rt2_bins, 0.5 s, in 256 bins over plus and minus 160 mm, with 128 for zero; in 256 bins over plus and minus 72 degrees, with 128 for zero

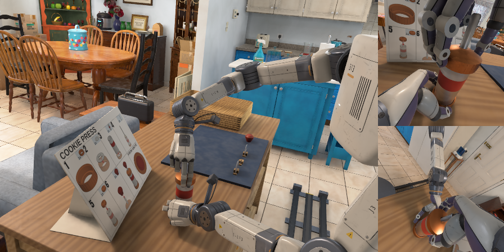R 525 -90 145, 0 0 -100, -11 99 0, 68, tips 16 4 125, 24 87 125, 7 87 125, -10 43 56, -22 42 51. L 525 -84 19, -4 -74 -67, -100 5 0, 58, tips 16 -10 124, 24 -84 126, 7 -84 125, -11 -43 56, -22 -42 51. Base. Camera 483 718 656, 5 -92 -38, -99 -9 8

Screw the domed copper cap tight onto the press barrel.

0 128 127 127 127 128 226 62 127 130 128 128 128 128 128 127 128 128 127 132 129 126 134 128 128 128 128 128 128 140 128 128 128 128 128 128 128 128 128 128 128 128 128 128 128 128 128 128
